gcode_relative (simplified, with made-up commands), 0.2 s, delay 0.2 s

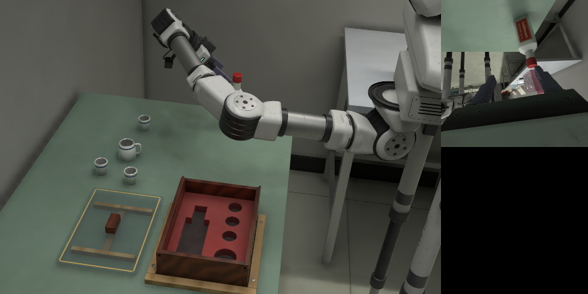R 677 -242 208, -66 -28 -70, 40 -92 0, 82. Base. Camera 494 1234 993, 10 -81 -57, -99 -15 5

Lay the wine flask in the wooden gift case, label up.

G91 G1 X8.4 Y-5.3 Z-31.2 A-2.5 B4.3 C2.3 S82.0
